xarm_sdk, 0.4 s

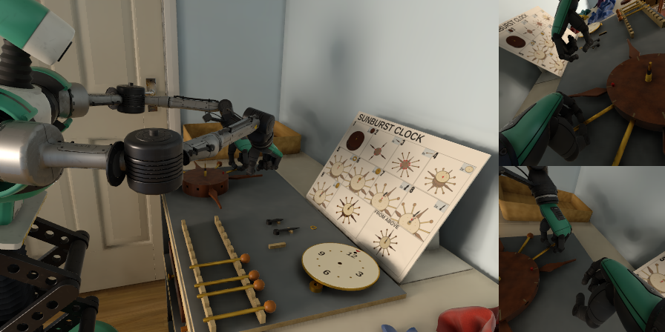R 650 8 84, -17 19 -97, 77 64 -1, 8, tips 17 31 107, 18 64 108, 7 43 74, -10 40 66, -22 39 60. L 646 177 30, -12 -5 -99, -50 87 1, 0, tips 18 -36 107, 20 -53 108, 7 -45 62, -10 -43 56, -22 -42 51. Base. Camera 331 -892 457, 30 89 -34, 95 -31 3
right.set_servo_cartesian([649.9, 8.3, 83.7, -179.4, -14.6, 129.7])
right.set_gripper_position(69)
right.move_thumb(17.3, 30.6, 106.5)
right.move_index(17.7, 63.7, 107.5)
right.move_middle(6.6, 43.2, 74.4)
right.move_ring(-9.7, 40.4, 66.4)
right.move_little(-21.6, 39.0, 59.6)
left.set_servo_cartesian([646.1, 176.6, 30.2, 179.2, -7.4, -150.0])
left.set_gripper_position(0)
left.move_thumb(18.3, -36.3, 106.5)
left.move_index(19.8, -53.1, 107.9)
left.move_middle(6.6, -44.8, 62.4)
left.move_ring(-10.0, -43.3, 55.7)
left.move_little(-21.8, -41.8, 50.7)
base.move(0.0, 0.0, 0.0)

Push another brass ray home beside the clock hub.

right.set_servo_cartesian([649.7, 8.3, 83.9, -179.4, -14.6, 129.7])
right.set_gripper_position(68)
right.move_index(18.0, 64.2, 107.3)
right.move_middle(6.6, 43.3, 74.6)
right.move_ring(-9.7, 39.9, 66.1)
right.move_little(-21.5, 39.0, 59.6)
left.set_servo_cartesian([641.3, 174.1, 30.7, 179.2, -7.3, -150.0])
left.move_thumb(19.1, -41.2, 103.8)
left.move_index(20.2, -48.9, 105.6)
left.move_middle(6.6, -44.9, 62.4)
left.move_ring(-10.2, -43.6, 55.4)
left.move_little(-21.4, -41.8, 50.7)
base.move(0.0, -0.1, 0.0)
